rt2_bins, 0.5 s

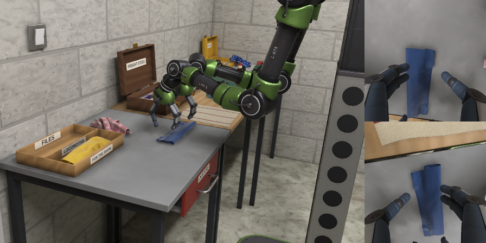R 530 -68 862, -9 1 -100, -99 6 9, 60, tips 0 -39 145, 12 38 146, -12 38 147. L 542 89 863, -9 0 -100, 100 -4 -9, 64, tips 0 41 145, 12 -40 146, -12 -40 146. Base. Camera -34 1423 1381, 33 -88 -33, -93 -37 5

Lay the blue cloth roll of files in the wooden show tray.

0 109 129 120 127 110 128 133 128 128 128 128 128 128 128 128 128 112 127 119 127 107 122 125 128 128 128 128 128 128 128 128 128 128 128 128
